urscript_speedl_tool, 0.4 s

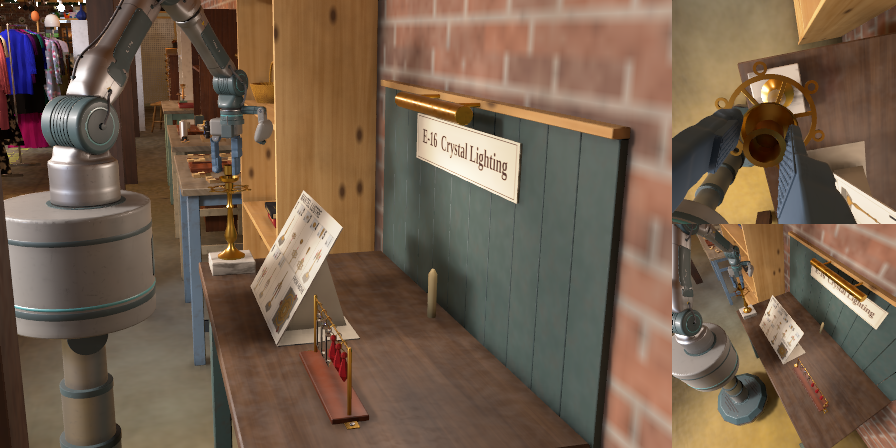R -291 386 2190, 0 100 0, 97 0 -24, 39. Base. Camera 681, 0 24 97, 100 0 0

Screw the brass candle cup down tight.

speedl(in_tool([0.009, 0.005, -0.001, 0.00, 0.00, -0.56]), a=5)
rq_move(146)
set_base([0.000, 0.000, 0.000])
